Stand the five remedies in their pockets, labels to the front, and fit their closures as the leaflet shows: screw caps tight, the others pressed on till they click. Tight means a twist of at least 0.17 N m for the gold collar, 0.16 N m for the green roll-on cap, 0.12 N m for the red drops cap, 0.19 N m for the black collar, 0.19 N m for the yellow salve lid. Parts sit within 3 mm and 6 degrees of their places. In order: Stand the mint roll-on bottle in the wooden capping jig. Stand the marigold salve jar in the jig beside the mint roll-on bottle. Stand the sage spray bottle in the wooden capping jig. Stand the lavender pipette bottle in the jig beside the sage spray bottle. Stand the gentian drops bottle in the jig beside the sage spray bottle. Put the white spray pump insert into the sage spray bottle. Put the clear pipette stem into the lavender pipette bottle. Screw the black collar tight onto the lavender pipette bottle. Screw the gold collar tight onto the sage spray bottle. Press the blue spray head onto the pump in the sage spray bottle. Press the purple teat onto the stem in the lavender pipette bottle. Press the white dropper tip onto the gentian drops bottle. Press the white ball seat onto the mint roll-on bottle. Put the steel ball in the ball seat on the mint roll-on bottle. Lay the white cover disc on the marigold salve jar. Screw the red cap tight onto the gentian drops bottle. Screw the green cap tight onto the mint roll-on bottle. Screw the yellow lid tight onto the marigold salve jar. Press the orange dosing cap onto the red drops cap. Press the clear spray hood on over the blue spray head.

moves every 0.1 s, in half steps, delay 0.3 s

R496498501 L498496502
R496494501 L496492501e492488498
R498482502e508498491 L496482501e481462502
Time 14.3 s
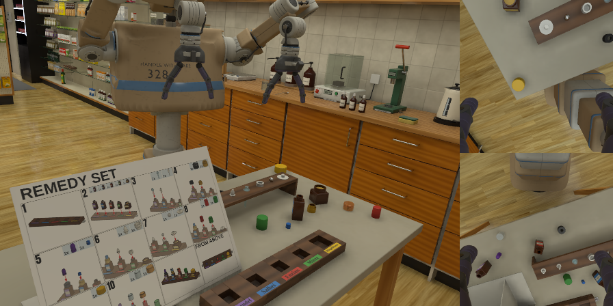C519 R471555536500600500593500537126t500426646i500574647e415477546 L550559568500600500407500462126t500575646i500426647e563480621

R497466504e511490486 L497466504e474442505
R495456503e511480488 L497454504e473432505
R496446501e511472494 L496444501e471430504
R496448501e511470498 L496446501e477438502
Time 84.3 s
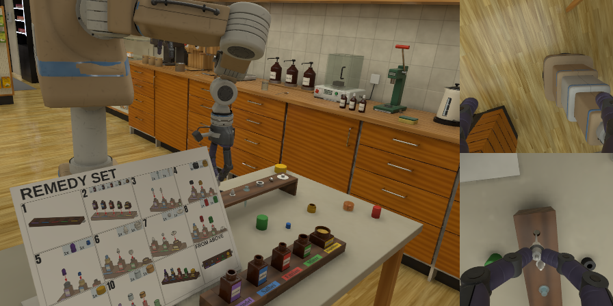C519 R499597490501600500445500583007t500488645i500512646e507502444 L437532632500600500547500412126t500575646i500426647e382445632

R559470418500530500500
R557488399500530500500
R548498385498530500500
R538498381498530500500e452502425
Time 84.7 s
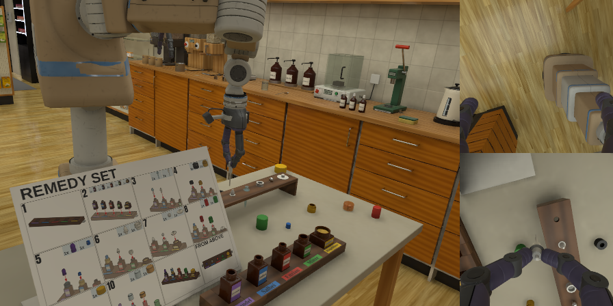C519 R510586479500600501460500592007t500488645i500512646e502496430 L437532632500600500547500412126t500575646i500426647e382445632

R532498384498530500500e453502438
R526500389498530500500e457508451
R522516400498530500500e467512463
R519534418498530498500
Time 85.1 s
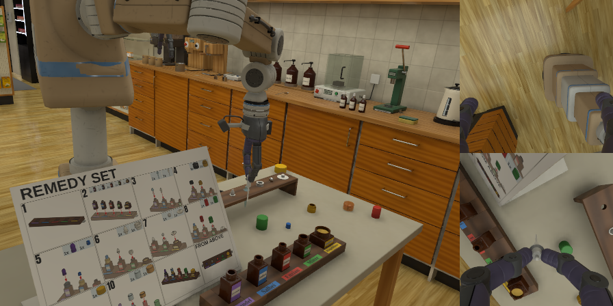C519 R519586453499600501482499598007t500488645i500512646e491497413 L437532632500600500547500412126t500575646i500426647e382445632

R513544447498528498500
R506550469498528498500
R500538488498520498500
R497526495498514498500
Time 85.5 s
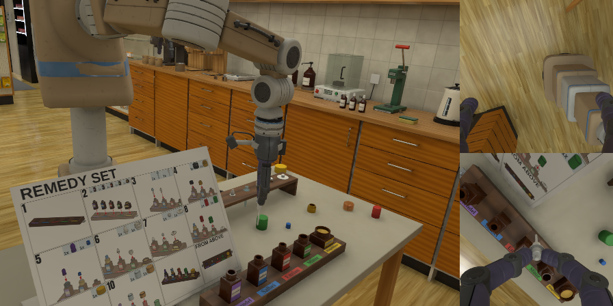C519 R524594435499600500507500600007t500488645i500512646e485500407 L437532632500600500547500412126t500575646i500426647e382445633

R498512500
hold
hold
hold
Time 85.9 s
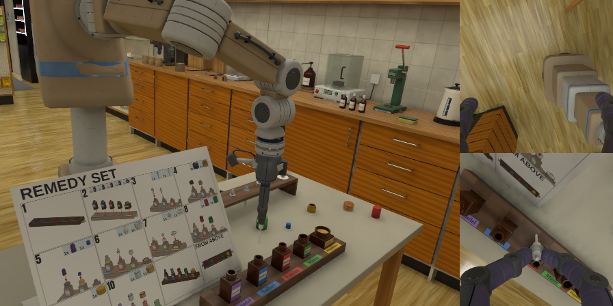C519 R524600433500600500516500599007t500488645i500512646e486501408 L437532632500600500547500412126t500575646i500426647e382445632

hold
hold
R495494503
hold
R497496504
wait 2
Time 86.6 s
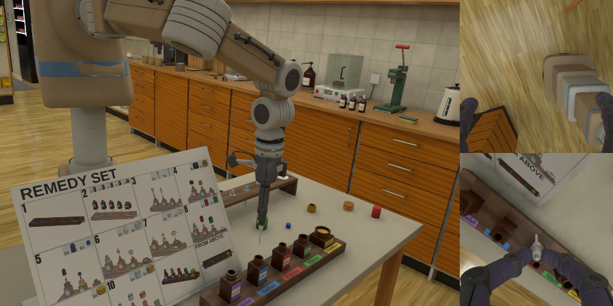C519 R524600433500600500515500599007t500488645i500512646e486501408 L437532632500600500547500412126t500575646i500426647e382445632

hold
B504502497
B512507490
B520513483
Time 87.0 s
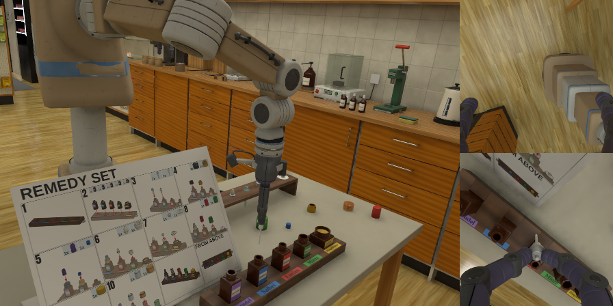C519 R524600434500600500515500599007t500488645i500512646e486501408 L437532632500600500547500412126t500575646i500426647e382445632

R501496506 B527517477
B533521472
B538524468
B540525466
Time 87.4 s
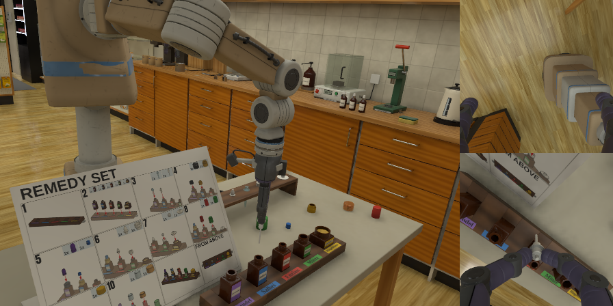C519 R525600436500600500520500598007t500488645i500512646e486501412 L447532638500600500543500410126t500575646i500426647e392445641

B541526465
B541526465
B538524468
B534521472
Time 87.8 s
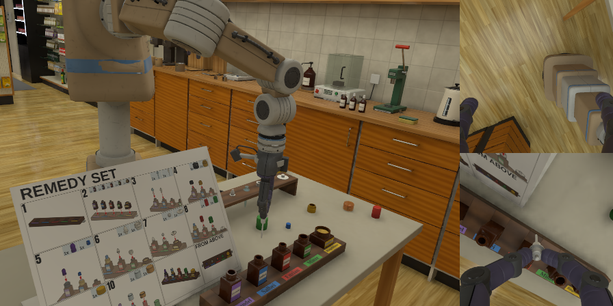C519 R526600442500600500531500595007t500488645i500512646e485501421 L472532651500600500532500405126t500575646i500426647e415445659

B529518476
B521513482
R496498497502500500500 B512508489
R495498497
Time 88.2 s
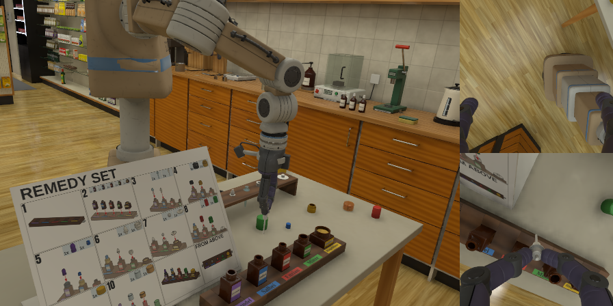C519 R528600446500600499538500592007t500488645i500512646e484501429 L489533659500600500525500403126t500575646i500426647e436445672

hold
hold
hold
hold
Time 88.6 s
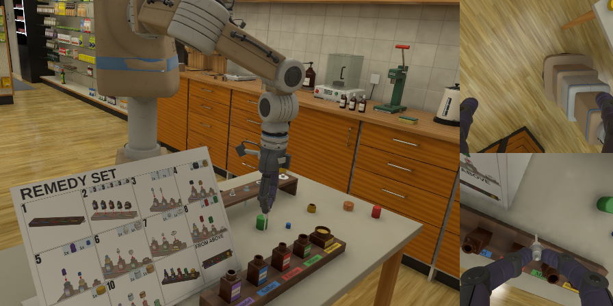C519 R528600446500600500540500592007t500488645i500512646e484501430 L493532660500600500523500403126t500575646i500426647e440445674

hold
hold
hold
hold
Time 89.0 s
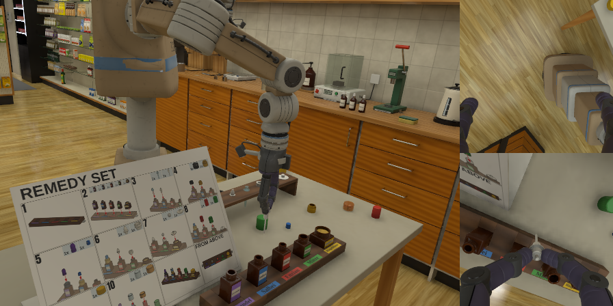C519 R528600446500600500540500592007t500488645i500512646e485501431 L494532660500600500523500403126t500575646i500426647e441445674

hold
R497482495500498500500
R495468485500494500500
R489462461500492500500
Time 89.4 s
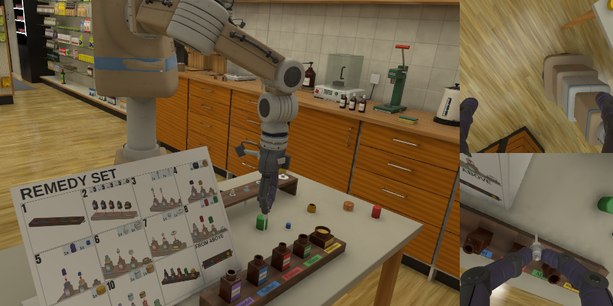C519 R528600446500600500540500592007t500488645i500512646e485501430 L493532659500600500523500403126t500575646i500426647e441445674

R484462438500492500500
R480470418500492500500
R477484410498490500500
R481498423498490500500
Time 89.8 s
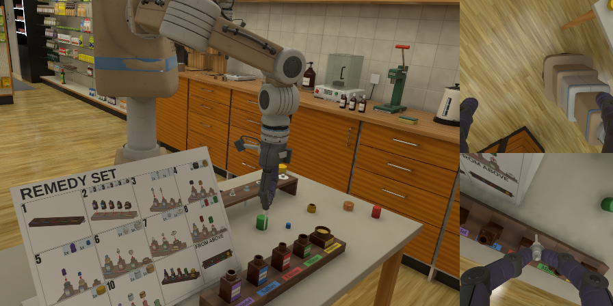C519 R526592435500600501534499594007t500489645i500512646e479500427 L493532660500600500523500403126t500575646i500426647e441445674

R486508440498492502500
R491514465498494502500
R495516483
R495508495
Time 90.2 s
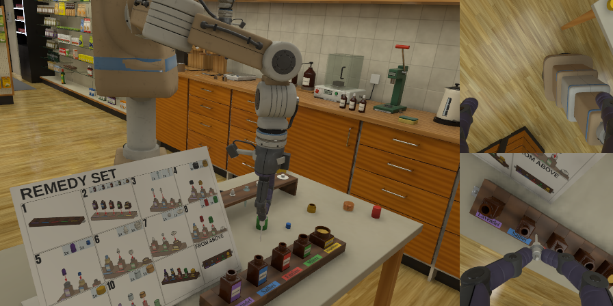C519 R523592420500600501529499596007t500488645i500512646e474501426 L493532659500600500523500403126t500575646i500426647e441445674

hold
hold
R498496502
R500498502
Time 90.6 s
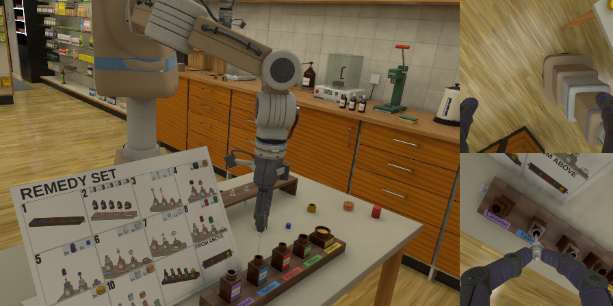C519 R522595418499600500527500596007t500488645i500512646e475501426 L493532660500600500523500403126t500575646i500426647e441445674

R500502502
R500508502
R500512502
R500518502
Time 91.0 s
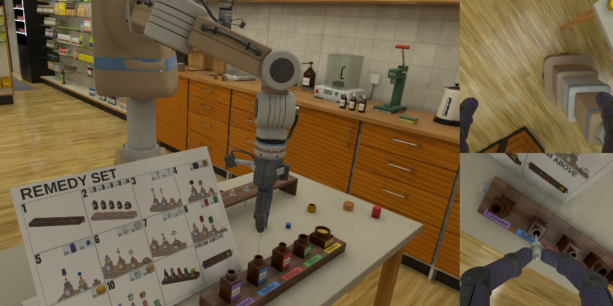C519 R523596418499600500527500596007t500488645i500512646e475501426 L494532660500600500523500403126t500575646i500426647e441445674

R498524502
R496530501
R498532502
R498532502
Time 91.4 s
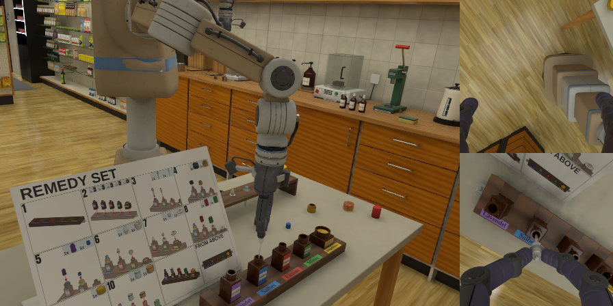C519 R523600418499600500527500596007t500488645i500512646e478502427 L493532660500600500523500403126t500575646i500426647e441445674

R498532502t500510496i500488496
R497530504
R498522502
R498512502
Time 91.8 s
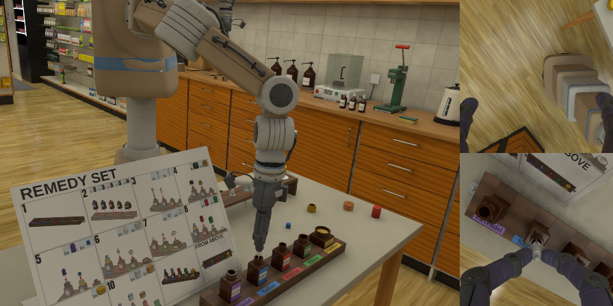C519 R523608418499600500527500596007t500489645i500512646e481505429 L494532659500600500523500403126t500575646i500426647e441445674

R496504501
hold
hold
hold
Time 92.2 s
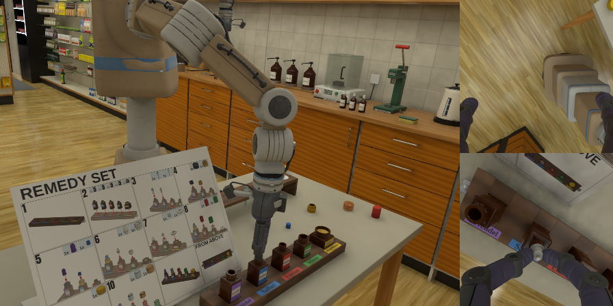C519 R523612418499600500527500596007t500489645i500513647e482506430 L493532660500600500523500403126t500575646i500426647e441445674

R498498502t500504498i500493497
R498496502t500501500i500499500
R498494502t500498500i500502500
R498490502t500496500i500504500
R498478502t500493500i500507500
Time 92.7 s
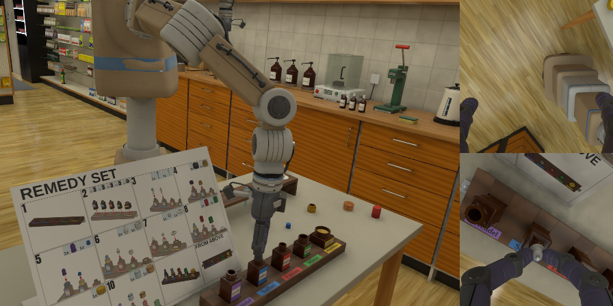C519 R523612418499600500527500596008t500488646i500513646e482506430 L494532659500600500523500403126t500575646i500426647e441445674

R497466504t500497500i500502500
R502460521500498500500t500493500i500506500
R509460538500494500500
R517472567500488500500
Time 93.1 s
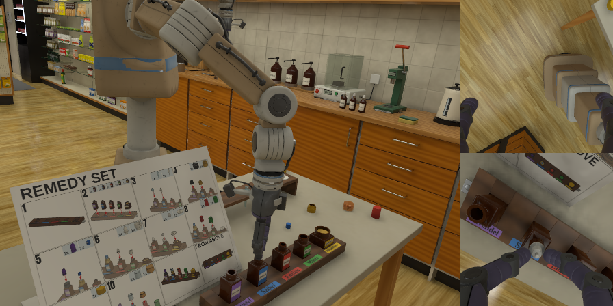C519 R523609418500600500527500596018t500483646i500518647e480505428 L494532659500600500523500403126t500575646i500426647e441445674

R525486591500482500500
R527494609500476500500
R520496614500474502500
R508496620502472500500
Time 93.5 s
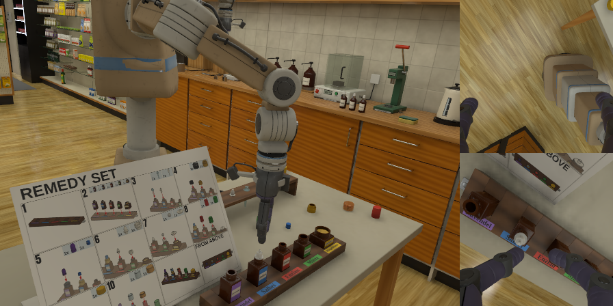C519 R526603429500600500521500598028t500478646i500522647e482503429 L493532659500600500523500403126t500575646i500426647e441445674

R496496622502472500500e545498529
R486496620500474500500e548498534
R480498618500474500500e549500539
R476498620502472500500
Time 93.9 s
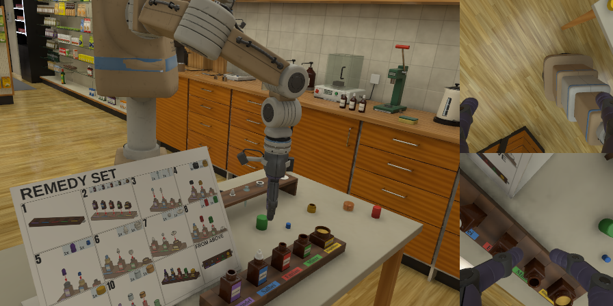C519 R530603454500600500501500600028t500478646i500522647e491503434 L494532660500600500523500403126t500575646i500426647e441445674

R476496618502472500500
R476498618502474500500
R476502618502474500500
R477512602500474500500
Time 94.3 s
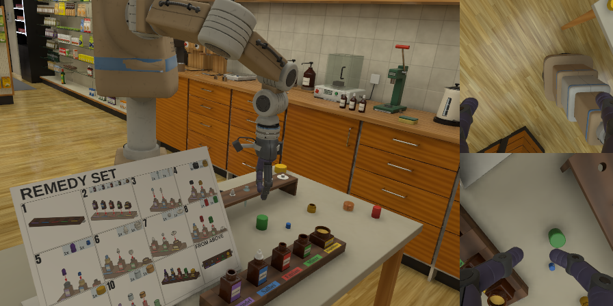C519 R526603483500600499478501598028t500478646i500522647e502504444 L494532660500600500523500403126t500575646i500426647e441445674

R482522590502474500500e542518574
R485530566502478500500e530522565
R489532543500482498500e517524546
R494530521e507524526
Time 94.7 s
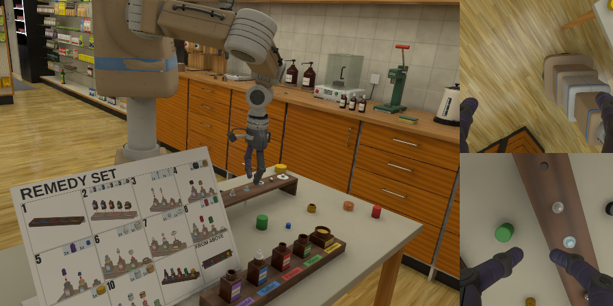C519 R522605504500600499461501592028t500478646i500522647e513508461 L494532660500600500523500403126t500575646i500426647e441445674

R496522507502496500500e502514511
R498512502
R498500500
hold
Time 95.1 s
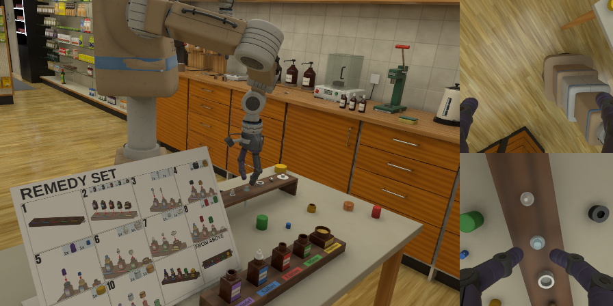C519 R520613512500600500451500587028t500478646i500522647e516513468 L493532660500600500523500403126t500575646i500426647e440445674

hold
hold
hold
R498498498
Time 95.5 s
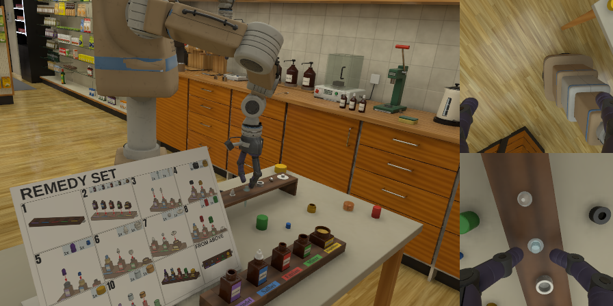C519 R520613512500600500451500587028t500478646i500522647e516513468 L493532660500600500523500403126t500575646i500426647e440445674

hold
R496498497
hold
R498498500
hold
R498504500t500504500i500495500
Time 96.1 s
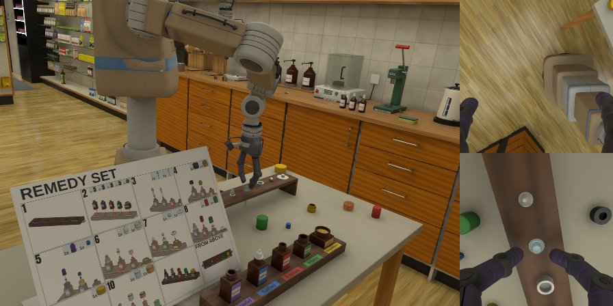C519 R520613512500600500451500587028t500478646i500522647e516513467 L493532660500600500523500403126t500575646i500426647e441445674

R498514500
R498518500t500504500i500495500
R498512500t500504500i500495500
R498504498t500504500i500495500
Rt500504500i500495500
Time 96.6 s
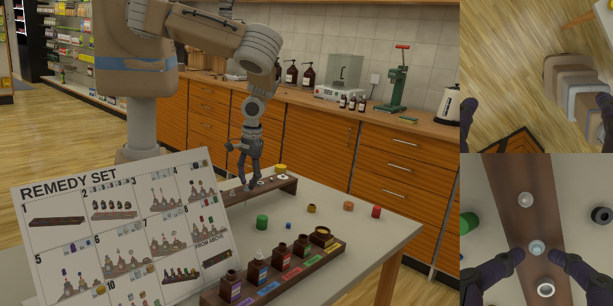C519 R520616512500600500451500587021t500481646i500519647e515515468 L493532660500600500523500403126t500575646i500426647e441445674

Rt500504501i500495500
Rt500504501i500495500
R498498500t500505500i500499500
R498498500t500503499i500495498
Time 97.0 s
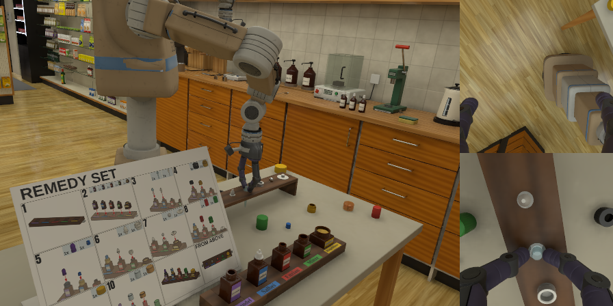C519 R520617512500600500451500587010t500486646i500513647e515515468 L493532660500600500523500403126t500575646i500426647e440445674

R498488500t500506496i500489495
R498474500t500509495i500483492
R498458500i500484493
R498446500
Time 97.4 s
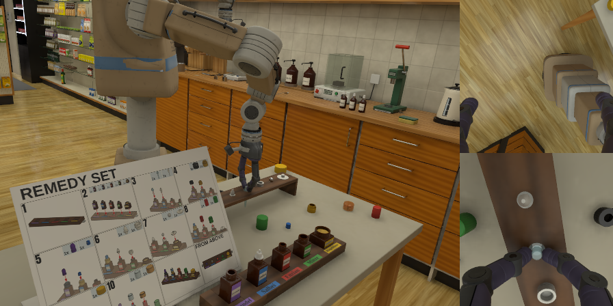C519 R520617512500600500451500587008t500488647i500513647e515515468 L493532660500600500523500403126t500575646i500426647e441445674

R496440499
R496438497
R502438480498504500500
R508446451498510500500
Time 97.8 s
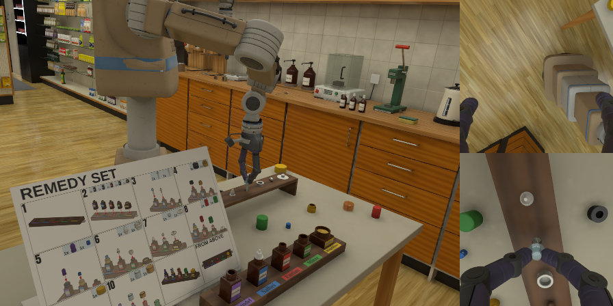C519 R520607512500600500451500587007t500488646i500512646e516509466 L493532660500600500523500403126t500575646i500426647e440445674

R512458419500518502500
R517476393500528502500e447478418 Le505500497
R521488376500536500500e437484416
R521494374500538500500
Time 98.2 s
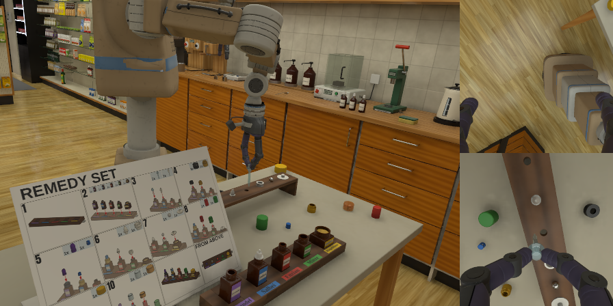C519 R522595505501600500456500590007t500488646i500512646e511501455 L493532660500600500523500403126t500575646i500426647e440445674

R520496371500540500500
R519498373498542500500
R513498374498542500500
R501498376498542500500
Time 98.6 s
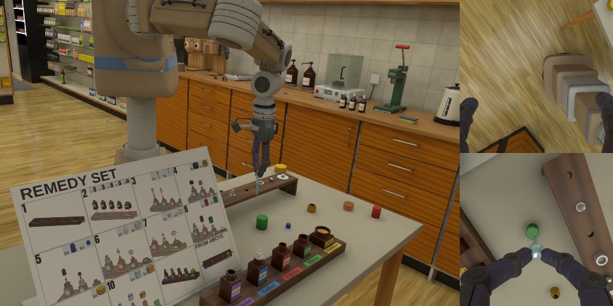C519 R526593478500600501481499598007t500488646i500512646e496500438 L493532660500600500523500403126t500575646i500426647e440445674

R476498379498542500500
R445496387498542500500
R422496401498542500500
R410496412498542500500
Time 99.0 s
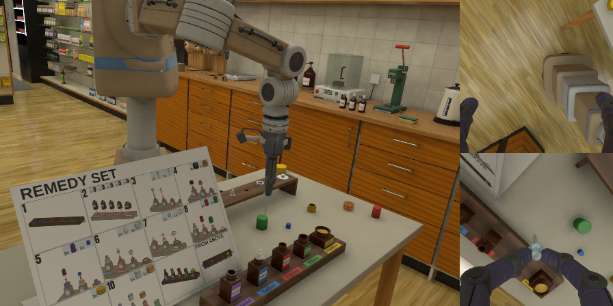C519 R528593450500600501513499599007t500488646i500512646e482501429 L494532660500600500523500403126t500575646i500426647e441445674

R406496420498542500500e404510479
R412498429498540500500
R424500440498538500500e435496491
R439498449498536500500e452484494
